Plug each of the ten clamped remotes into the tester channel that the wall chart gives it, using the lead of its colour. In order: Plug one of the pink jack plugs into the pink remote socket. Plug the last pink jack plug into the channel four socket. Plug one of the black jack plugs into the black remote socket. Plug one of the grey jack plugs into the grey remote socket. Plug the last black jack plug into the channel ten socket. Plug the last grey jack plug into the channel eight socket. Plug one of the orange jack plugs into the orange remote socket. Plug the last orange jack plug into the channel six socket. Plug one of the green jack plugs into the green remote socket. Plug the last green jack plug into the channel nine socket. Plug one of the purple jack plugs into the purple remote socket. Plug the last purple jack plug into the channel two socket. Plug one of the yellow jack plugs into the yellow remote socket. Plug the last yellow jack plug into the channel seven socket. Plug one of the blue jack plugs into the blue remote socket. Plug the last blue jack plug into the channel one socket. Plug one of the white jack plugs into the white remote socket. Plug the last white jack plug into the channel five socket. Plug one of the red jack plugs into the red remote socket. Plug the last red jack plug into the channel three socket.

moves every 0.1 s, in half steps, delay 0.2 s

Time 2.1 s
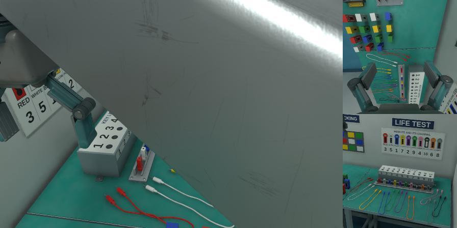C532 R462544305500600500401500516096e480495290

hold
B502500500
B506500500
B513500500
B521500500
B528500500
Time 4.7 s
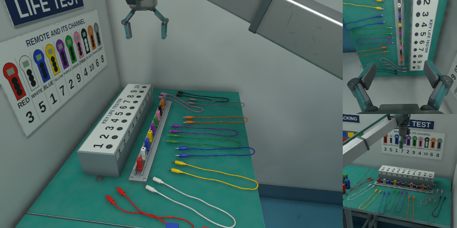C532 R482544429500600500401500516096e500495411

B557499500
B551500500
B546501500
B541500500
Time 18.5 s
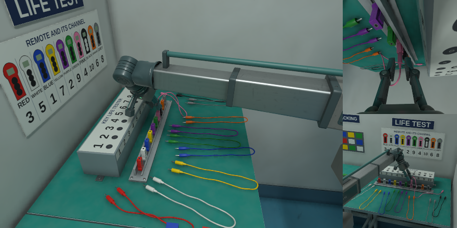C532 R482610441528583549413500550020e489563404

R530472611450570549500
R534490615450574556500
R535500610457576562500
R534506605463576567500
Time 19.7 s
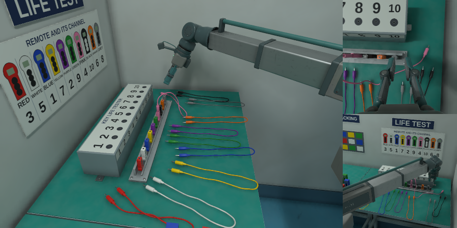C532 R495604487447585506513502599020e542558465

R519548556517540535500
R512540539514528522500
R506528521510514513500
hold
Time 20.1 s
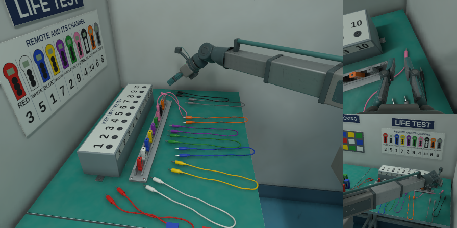C532 R500612500430563533545503589020e555575462

hold
hold
hold
hold
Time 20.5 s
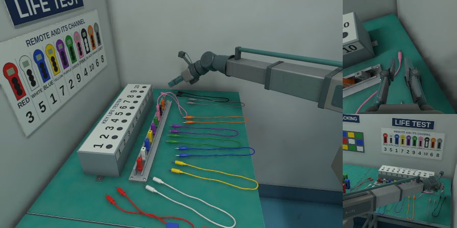C532 R500616502429558540550502587020e557581460

hold
R499500498
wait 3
R480506510
R463516521
R443534531502500499500
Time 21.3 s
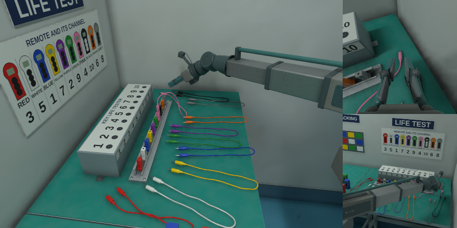C532 R500616502429558540550502587020e556581460

R440548534
R454558526
R474560515502500499500
R489550506
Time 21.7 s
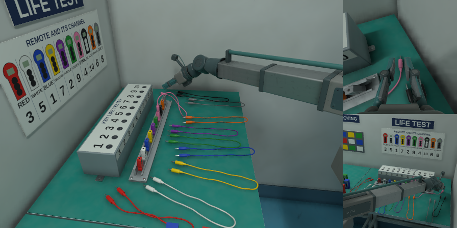C532 R492621507429558540550501587020e549585464

R497538500
R500524500
R500512500
hold
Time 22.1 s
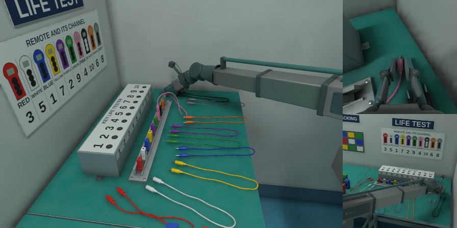C532 R489629508429558541550500587020e546593466

hold
hold
R500500500500500500480
hold
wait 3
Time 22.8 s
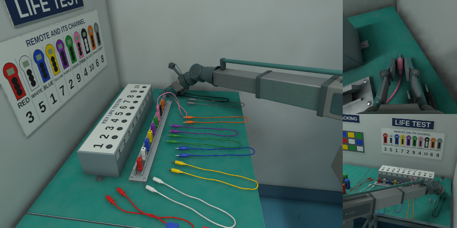C532 R489630508429558541550500587020e546594466

hold
hold
hold
R500486497499500498500
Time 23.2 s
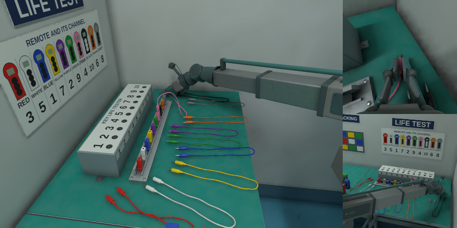C532 R489630508429558541550500587011e546594466

R498464491498500497500
R492432481493498488500
R486406465486498475500
R478386449478498462500
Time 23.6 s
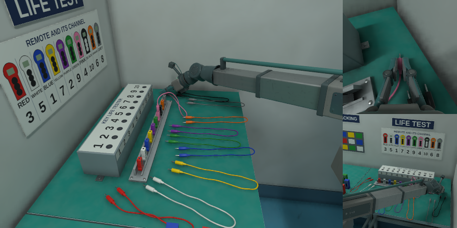C532 R489629508430558540550500587010e546592466

R474374434472496448500
R467374419469486438500
R461386404468468426500
R453404394470450419500
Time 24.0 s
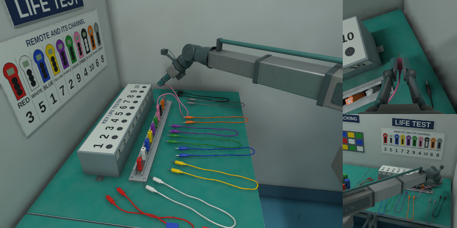C532 R486612500441574533548500587010e537570464

R447426386472438415500
R444446382479430415500
R443462377488426416500
R441476371497422418500
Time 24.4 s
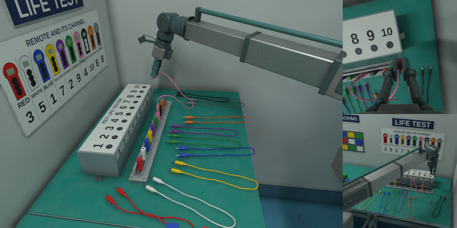C532 R479595484474596509527498596010e513543462

R440484364507420421500
R441494359515418428500
R443498352521416433500
R448502348524416446500
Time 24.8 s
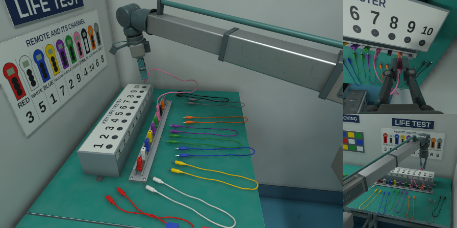C532 R470589464518598504484498599010e481537448

R454504343524418459500
R460510344519422475500
R466514349512430486500
R473526371505442496500
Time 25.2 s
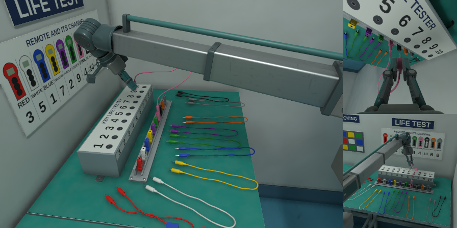C532 R461589439541586531440499580010e461543412

R481542404502458499500
R488554439498474501500
R491554466498486501500
R496540485
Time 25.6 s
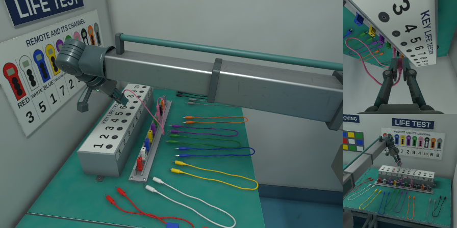C532 R456593417531581549416500554010e463549383

R498522494
R499510498500500500500
hold
hold
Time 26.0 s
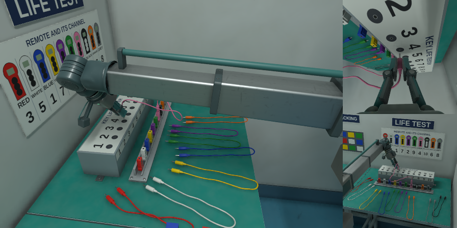C532 R455600413528582550413500548010e464555378

hold
hold
hold
R500504500
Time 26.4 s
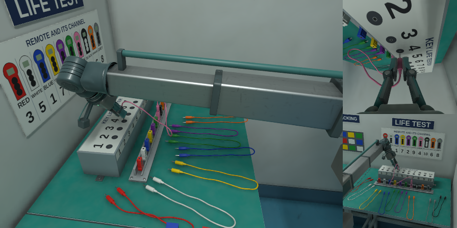C532 R455601412528582551413500549010e464556378

R500508503
R498512501
R498514501
R500514500
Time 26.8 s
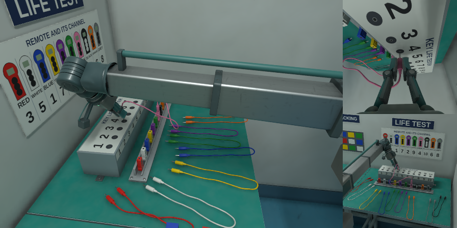C532 R455601412528582550413500549010e464556378

R500514500
R500512500
R500514500
R500516500
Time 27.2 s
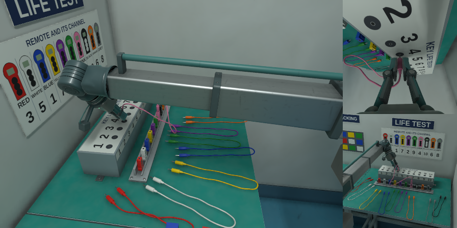C532 R455603413528582551413500549010e464558378

R500518500
R500518500
R500522500
R500524500
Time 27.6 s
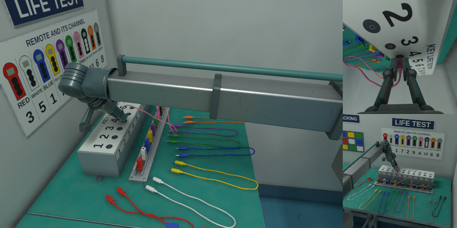C532 R455605413528581551413499549010e463560378

R500522500
R500520500
hold
hold
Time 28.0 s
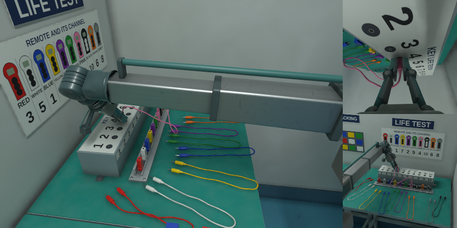C532 R455606413528581552413499549010e463561378

R501510502
R501502502496500501510
R501500502496500501509
hold
hold
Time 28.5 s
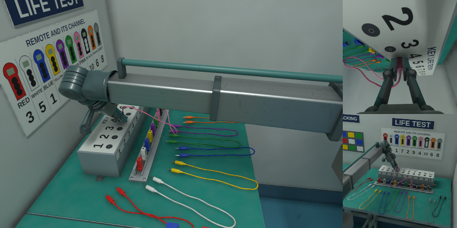C532 R455606413528581551413499548010e463561378

R499494498
R497476492500500500500
R493448488
R497410492498502501500
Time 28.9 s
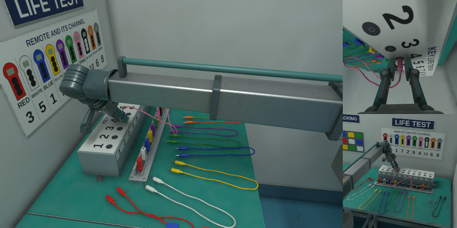C532 R455606413528582550413500548020e464560378

R506388508495506504500
R531398547486516508500
R557424587475528514500
R576458618469538522500
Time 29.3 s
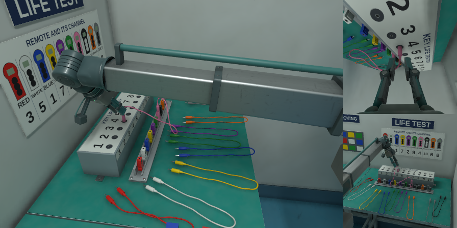C532 R455594412528582550413500549020e463550378

R587482632464544528500
R590494632461548535500
R592498634461552541500
R593500633462556545500
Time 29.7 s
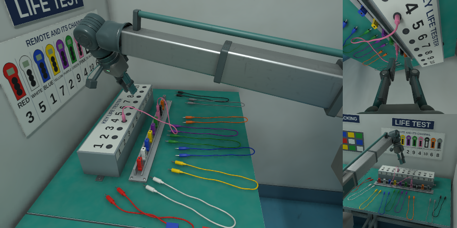C532 R465584428526592531424500564020e474536402

R593500633465558550500
R593502630469560555500
R593504630473562559500
R596508630478562563500
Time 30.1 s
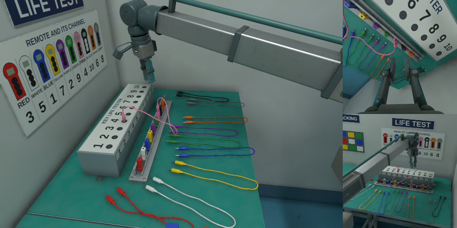C532 R480584450507600504447500585020e497532434

R598512629482562565500
R597522628489562564500
R594530622495560562500
R586542611501556557500
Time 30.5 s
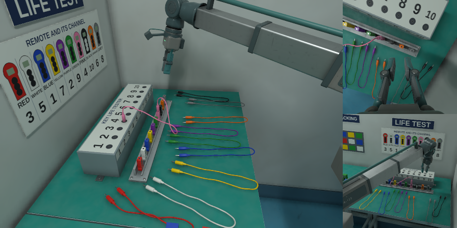C532 R496585471472596493480501598020e529535458

R576556598505550552500
R569576588508546549500
R564596582510544545500
R555606571511540540500
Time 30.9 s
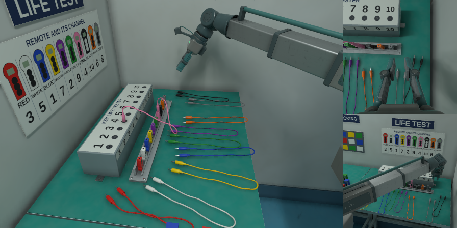C532 R510591490441581506512501599020e559548467

R546604556513534533500
R532588538510526523500
R522568526508518514500
R511540514
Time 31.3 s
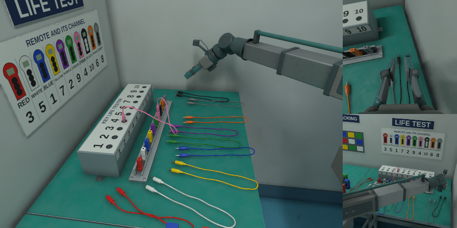C532 R520607503427564525534502594020e575571467

R504520505502504503500
hold
hold
R500500500
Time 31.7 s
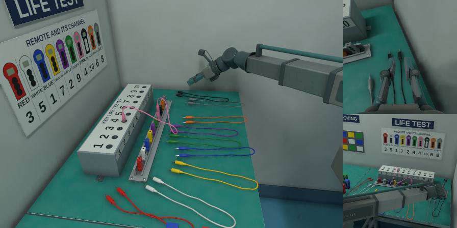C532 R523616506426558533541501591020e578581466

hold
R489504506
R471510512500498500500
R450522521503496500500
R435538528503494500500
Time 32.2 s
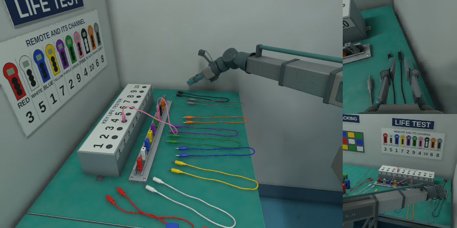C532 R522616506425558533541501591020e578581466

R441552525503494500500
R461560518
R482554509
R494544502500498500500
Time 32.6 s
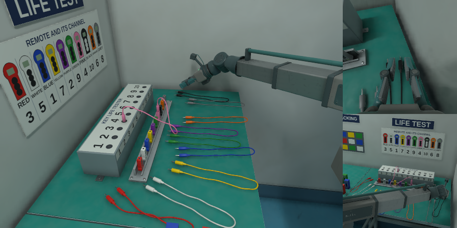C532 R513623510424557532539500592020e570586471

R500532500
hold
hold
hold
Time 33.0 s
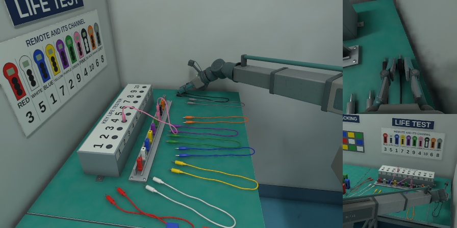C532 R511630511424557531538500593020e568593473

hold
R500500500500500500480
hold
hold
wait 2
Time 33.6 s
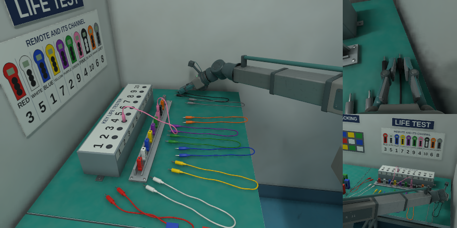C532 R512630511424557531538500593013e568594473

hold
R500488500500500497500
R499464498498500494500
R495432496493500485500
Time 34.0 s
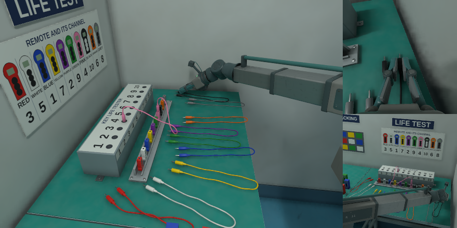C532 R512630511424557531538500593010e568594473

R492400493488500471500
R486378488483496455500
R481362482477492442500
R475358471478478429500
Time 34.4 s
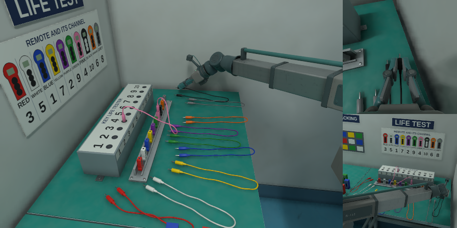C532 R511622511428563529537500593010e566583473

R470364458479462420500
R462382441483444417500
R454408427488432416500
R448432414496426417500
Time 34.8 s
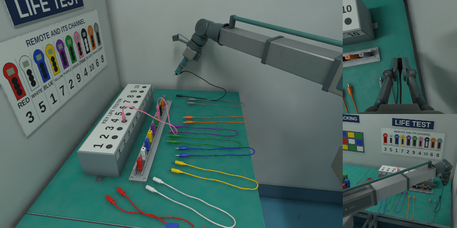C532 R507599506454588514528499596010e548552478

R446454405503422419500
R445472396512420425500
R444484389520416428500
R446492382528414435500
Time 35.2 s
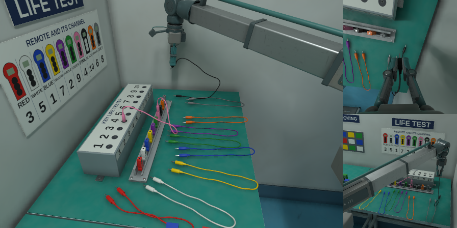C532 R500586494496600501488498599010e519533475

R449498375533412441500
R453512372536408452500
R459530369536406462500
R471560388530408477500
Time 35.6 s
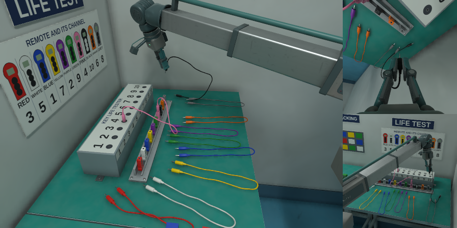C532 R491584475529593522442499582010e494535448

R487590424519414488500
R498606461508428497500
R502604486502444499500
R499588493500464500500
